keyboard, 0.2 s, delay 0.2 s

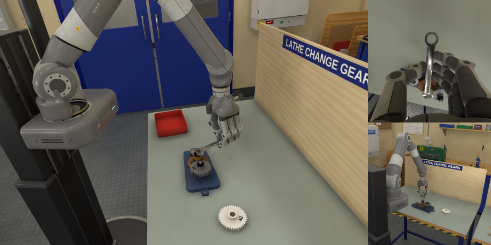R 101 533 764, 2 100 -8, 56 -7 -82, 11, tips 0 -19 176, 30 16 178, 0 16 178, -30 16 178. Base. Camera 619, -4 51 86, 100 9 0

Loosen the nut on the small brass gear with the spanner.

> d1 w1 x11
